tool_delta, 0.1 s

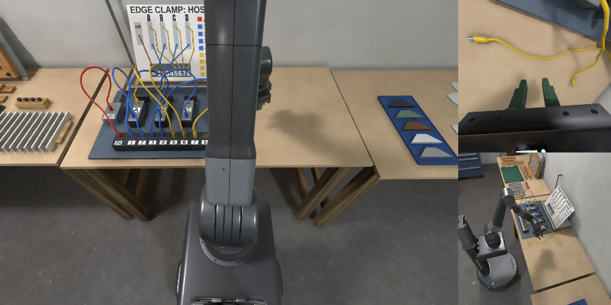R 107 564 623, 10 95 28, -38 -23 90, 26. Base. Head 0 55. Camera 1514, 0 82 57, 100 0 0

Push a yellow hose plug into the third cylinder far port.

R472507510501487486500 B500500500
